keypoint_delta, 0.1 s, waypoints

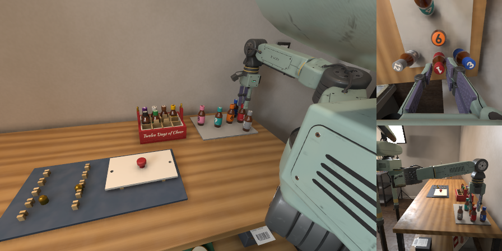R 278 312 770, 0 100 0, -16 0 99, 30. Base. Camera 418, 2 50 87, 100 -3 0

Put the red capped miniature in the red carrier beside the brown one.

R499499500498500515504500484 B500500500
